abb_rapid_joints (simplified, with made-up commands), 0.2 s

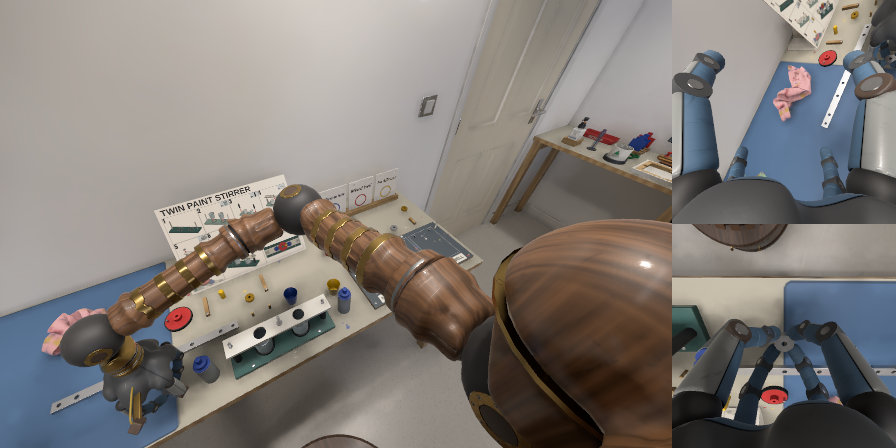R joints -3 80 -102 98 78 -79 58, 469 230 52, 1 0 -100, 70 71 1, 22, tips 0 -20 178, 21 0 178, 0 22 178, -21 0 178. L joints 105 53 -65 116 -81 79 -119, 556 537 310, 66 -53 -54, -56 -82 12, 195, tips 0 110 179, 110 0 179, 0 -110 179, -110 0 179. Torso joints 346. Base. Camera 108 -35 776, 64 -35 -68, -48 -88 0
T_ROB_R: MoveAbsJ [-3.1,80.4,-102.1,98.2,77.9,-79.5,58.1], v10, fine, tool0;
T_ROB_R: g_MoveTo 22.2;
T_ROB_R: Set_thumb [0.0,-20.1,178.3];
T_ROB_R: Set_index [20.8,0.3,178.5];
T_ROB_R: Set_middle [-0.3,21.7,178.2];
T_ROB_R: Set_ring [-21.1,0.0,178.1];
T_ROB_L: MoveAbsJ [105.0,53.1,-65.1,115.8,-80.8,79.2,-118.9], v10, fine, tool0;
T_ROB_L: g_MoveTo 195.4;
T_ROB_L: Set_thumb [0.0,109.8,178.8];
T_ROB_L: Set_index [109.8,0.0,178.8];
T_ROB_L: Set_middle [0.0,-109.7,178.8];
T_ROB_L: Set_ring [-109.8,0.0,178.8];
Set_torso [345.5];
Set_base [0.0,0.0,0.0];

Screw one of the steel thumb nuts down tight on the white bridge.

T_ROB_R: MoveAbsJ [-0.8,84.1,-100.5,104.2,77.7,-79.7,57.4], v300, fine, tool0;
T_ROB_R: g_MoveTo 7.1;
T_ROB_R: Set_thumb [0.0,-8.5,171.7];
T_ROB_R: Set_index [3.1,0.3,168.7];
T_ROB_R: Set_middle [-0.3,4.8,168.6];
T_ROB_R: Set_ring [-4.0,-0.1,168.6];
T_ROB_L: MoveAbsJ [105.0,53.1,-65.1,115.9,-80.8,79.2,-118.8], v10, fine, tool0;
T_ROB_L: Set_middle [0.0,-109.9,178.8];
T_ROB_L: Set_ring [-109.9,0.0,178.8];
